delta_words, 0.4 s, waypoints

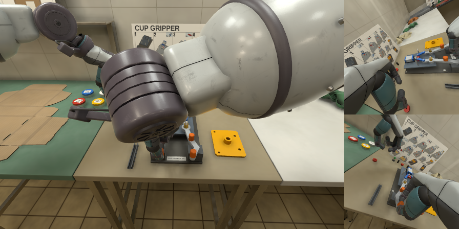R -30 316 276, 0 100 0, 20 0 98, 2, tips 21 42 153, 24 73 155, 9 55 79. L -173 276 482, 0 100 0, -84 0 -55, 8, tips 24 -38 133, 26 -78 136, 8 -54 93. Base. Camera 390, 0 60 80, 100 0 0

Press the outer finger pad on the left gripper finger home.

R right 0 tipaway 0 open 2t500498500i500502500m500499501 L right 1 close 1t500500500i500500500m500500500 B500500500
